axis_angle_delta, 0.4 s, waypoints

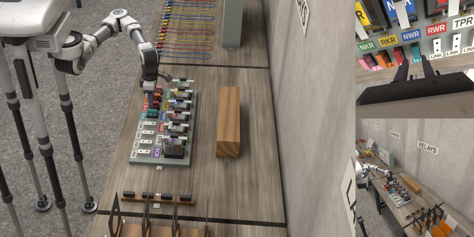R 569 17 104, 0 0 -100, 0 -100 0, 34. Base. Camera 854 -1577 1312, -8 77 -63, 100 10 -1

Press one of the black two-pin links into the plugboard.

position: -0.7 -16.0 0.4; rotation: -0.05 1.00 -0.03 0.4
base: 0.0 0.0 0.0
